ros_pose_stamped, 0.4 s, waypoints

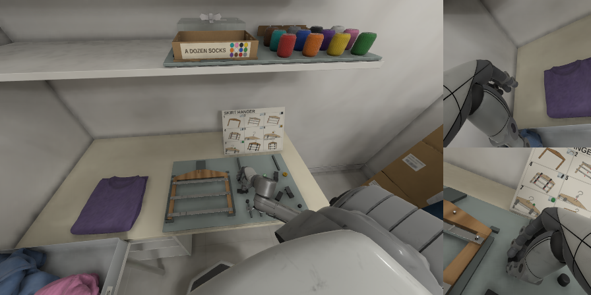R 480 -352 795, 30 20 -93, 89 -41 20, 9, tips 16 36 134, 25 58 134, 7 65 136, -11 46 61. L 495 450 1171, 0 0 -100, -100 0 0, 104, tips 9 10 133, 25 -112 135, 6 -113 135, -11 -113 131. Base. Head -29 46. Camera 123 -38 1536, 61 -33 -72, -48 -88 0
right_pose: {position: {x: 0.4801, y: -0.3521, z: 0.7949}, orientation: {x: 0.820, y: 0.543, z: 0.182, w: 0.000}}
right_gripper: {position: 0.0088}
right_thumb: {thumb_x: 0.0162, thumb_y: 0.0365, thumb_z: 0.1341}
right_index: {index_x: 0.0249, index_y: 0.0581, index_z: 0.1342}
right_middle: {middle_x: 0.0071, middle_y: 0.0648, middle_z: 0.1359}
right_ring: {ring_x: -0.0110, ring_y: 0.0464, ring_z: 0.0606}
left_pose: {position: {x: 0.4955, y: 0.4496, z: 1.1714}, orientation: {x: 0.707, y: -0.707, z: 0.000, w: 0.001}}
left_gripper: {position: 0.1037}
left_thumb: {thumb_x: 0.0088, thumb_y: 0.0099, thumb_z: 0.1331}
left_index: {index_x: 0.0249, index_y: -0.1125, index_z: 0.1348}
left_middle: {middle_x: 0.0065, middle_y: -0.1126, middle_z: 0.1353}
left_ring: {ring_x: -0.0114, ring_y: -0.1133, ring_z: 0.1313}
base: {forward: 0.0000, left: 0.0000, turn_left: 0.000}
head: {pan: -0.499, tilt: 0.798}

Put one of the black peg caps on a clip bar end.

right_pose: {position: {x: 0.4803, y: -0.3520, z: 0.7947}, orientation: {x: 0.820, y: 0.543, z: 0.182, w: 0.000}}
right_gripper: {position: 0.0274}
right_thumb: {thumb_x: 0.0151, thumb_y: 0.0289, thumb_z: 0.1341}
right_index: {index_x: 0.0259, index_y: 0.0716, index_z: 0.1354}
right_middle: {middle_x: 0.0071, middle_y: 0.0726, middle_z: 0.1354}
right_ring: {ring_x: -0.0110, ring_y: 0.0438, ring_z: 0.0674}
left_pose: {position: {x: 0.4955, y: 0.4495, z: 1.1714}, orientation: {x: 0.707, y: -0.707, z: 0.000, w: 0.001}}
base: {forward: -0.0001, left: 0.0000, turn_left: 0.000}
